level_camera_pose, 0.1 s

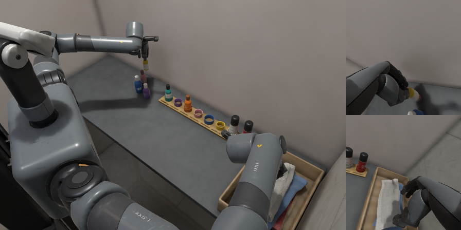R 246 726 435, 0 100 -2, 93 1 36, 58, tips 17 9 124, 27 84 125, 6 84 125, -16 84 121. L -170 728 1113, -1 100 0, 2 0 -100, 8, tips 17 -34 123, 24 -57 125, 6 -59 125, -13 -52 121. Base. Camera 933, -3 72 69, 100 4 0
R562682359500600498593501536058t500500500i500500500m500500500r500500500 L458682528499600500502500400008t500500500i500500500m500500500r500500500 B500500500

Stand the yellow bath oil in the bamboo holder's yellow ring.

Rt500501500 L463682522500600500495500400000t502488496i499508497m500505498
